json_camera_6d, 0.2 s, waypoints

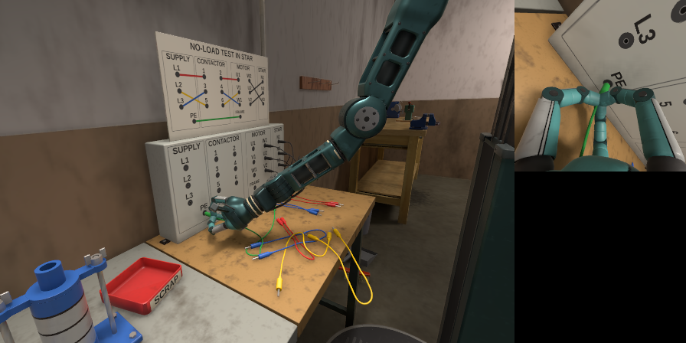R -140 139 742, -76 21 62, 34 -68 65, 0, tips 0 -7 134, 4 2 134, -7 4 133. Base. Camera 381, -4 -96 -27
{"arm": {"position": [-0.140, 0.139, 0.742], "rotation": [-0.554, -0.703, -0.447, 0.342, -0.681, 0.647], "gripper": 0.000, "thumb": [0.000, -0.007, 0.134], "index": [0.004, 0.002, 0.134], "middle": [-0.007, 0.004, 0.133]}, "base": [0.000, 0.000, 0.000]}

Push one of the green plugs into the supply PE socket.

{"arm": {"position": [-0.160, 0.135, 0.756], "rotation": [-0.559, -0.704, -0.438, 0.350, -0.679, 0.645], "gripper": 0.014, "thumb": [0.000, 0.010, 0.122], "index": [-0.018, -0.010, 0.112], "middle": [0.014, -0.009, 0.113]}, "base": [0.000, 0.000, 0.000]}
